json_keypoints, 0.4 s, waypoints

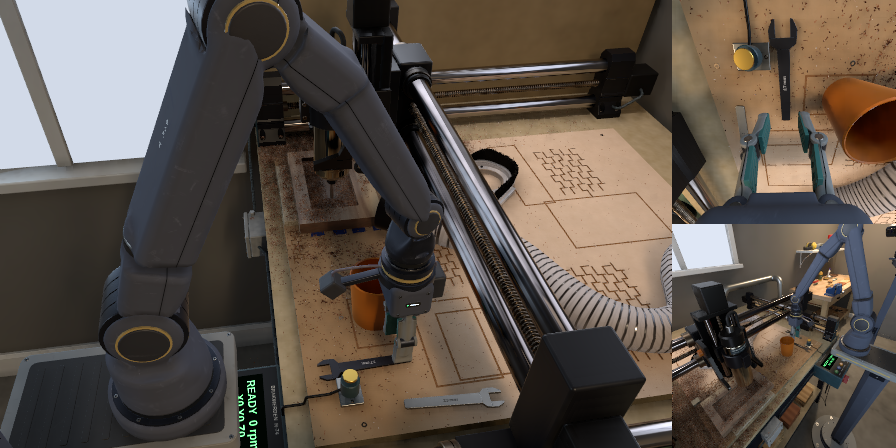R 402 59 53, 0 0 -100, -2 100 0, 36. Camera 238 -408 681, 12 75 -65, 99 -16 1
{"arm": {"points": [402.8, 58.9, 173.4, 402.9, 30.6, 53.5, 401.7, 86.4, 53.3]}}

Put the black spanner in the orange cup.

{"arm": {"points": [402.3, 60.0, 156.5, 402.8, 31.9, 36.5, 401.5, 87.8, 36.4]}}
